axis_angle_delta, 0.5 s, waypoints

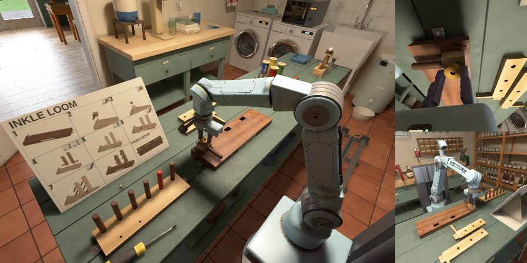R 515 132 81, -1 0 -100, 99 11 -1, 30. Camera 140 576 601, 51 -57 -65, -72 -70 5

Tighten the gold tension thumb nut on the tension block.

position: -0.6 -1.4 0.0; rotation: -0.02 0.00 -1.00 60.7; gripper: 0.0
